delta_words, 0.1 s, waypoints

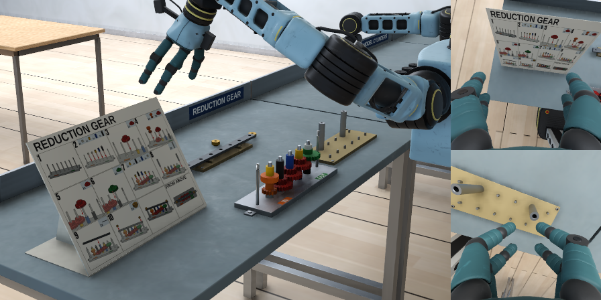R 384 581 2132, 2 100 -2, 25 1 97, 28, tips 19 -22 131, 19 22 131, -19 22 131, -19 -22 131. L -111 331 1368, -42 88 21, 45 0 89, 112, tips 19 66 131, 19 -66 131, -19 -66 131, -19 66 131. Base. Camera 733, 0 34 94, 100 0 0

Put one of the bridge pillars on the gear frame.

R right 8 down 24 away 16 tipaway 0 open 1t500499499i500500500m500500500r500500500 L right 0 tipaway 0 B500500500
